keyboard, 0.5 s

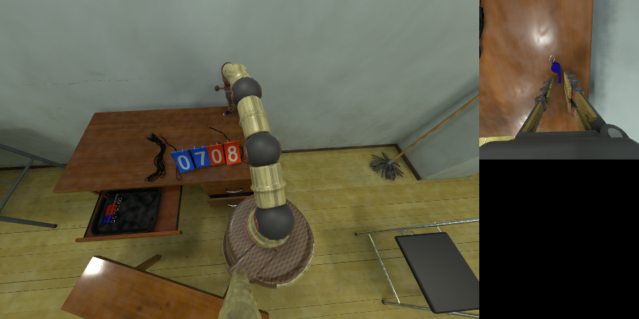R -58 797 873, 1 100 -1, -1 1 100, 23. Base. Camera 938, 0 86 50, 100 0 0

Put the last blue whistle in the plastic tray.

> f5 x16
